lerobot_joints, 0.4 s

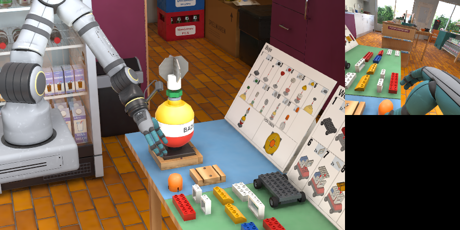R joints 122 -37 117 137 -47 22 172, 397 -159 122, 51 -23 -83, -41 -91 1, 58, tips 13 4 105, 17 75 106, 4 75 105. Torso joints 517. Base. Camera -54 -1454 805, 32 86 -40, 94 -35 -1
{"j1.pos": 122.1, "j2.pos": -37.2, "j3.pos": 117.3, "j4.pos": 136.8, "j5.pos": -46.8, "j6.pos": 21.6, "j7.pos": 172.5, "grip.pos": 72, "thumb_x.pos": 13.1, "thumb_y.pos": 4.0, "thumb_z.pos": 105.0, "index_x.pos": 17.4, "index_y.pos": 74.8, "index_z.pos": 105.5, "middle_x.pos": 4.0, "middle_y.pos": 74.7, "middle_z.pos": 105.4, "t1.pos": 517.2, "forward.pos": 0.0, "left.pos": 0.0, "turn_left.pos": 0.0}

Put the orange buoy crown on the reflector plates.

{"j1.pos": 128.4, "j2.pos": -52.7, "j3.pos": 123.9, "j4.pos": 133.6, "j5.pos": -34.7, "j6.pos": 13.0, "j7.pos": 173.2, "grip.pos": 72, "thumb_x.pos": 13.2, "thumb_y.pos": 4.1, "thumb_z.pos": 105.0, "index_x.pos": 17.3, "index_y.pos": 75.1, "index_z.pos": 105.4, "middle_x.pos": 4.0, "middle_y.pos": 74.8, "middle_z.pos": 105.5, "t1.pos": 516.5, "forward.pos": 0.2, "left.pos": 0.1, "turn_left.pos": 0.0}
